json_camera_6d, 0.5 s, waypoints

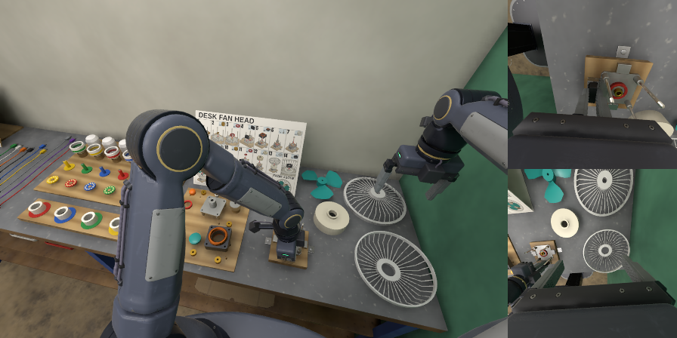R 371 53 548, 0 70 71, 98 14 -14, 110. L 108 255 672, 15 72 68, 21 -69 69, 13. Base. Camera 711, 0 -70 -71
{"right": {"position": [0.371, 0.053, 0.548], "rotation": [0.204, -0.697, 0.688, 0.979, 0.144, -0.143], "gripper": 0.110}, "left": {"position": [0.108, 0.255, 0.672], "rotation": [-0.966, -0.038, 0.257, 0.211, -0.694, 0.689], "gripper": 0.013}, "base": [0.000, 0.000, 0.000]}

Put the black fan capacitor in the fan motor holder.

{"right": {"position": [0.370, 0.053, 0.548], "rotation": [0.195, -0.697, 0.690, 0.981, 0.138, -0.138], "gripper": 0.110}, "left": {"position": [0.107, 0.255, 0.673], "rotation": [-0.968, -0.031, 0.249, 0.200, -0.694, 0.691], "gripper": 0.028}, "base": [0.001, 0.000, 0.001]}
